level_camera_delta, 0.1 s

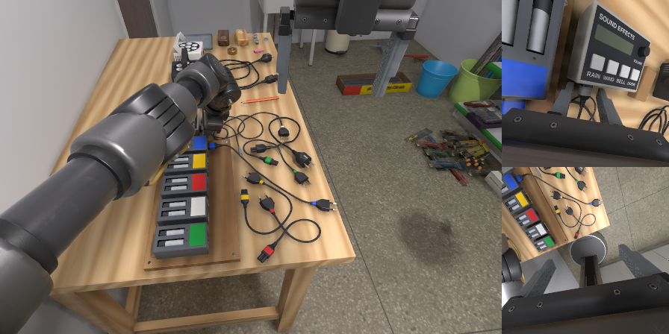R 101 186 315, 0 100 0, 100 0 -7, 110. L -140 540 664, -35 87 34, -11 -40 91, 40. Camera 572, 0 73 68, 100 0 0

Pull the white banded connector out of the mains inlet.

R500500500 L500499500500500500460
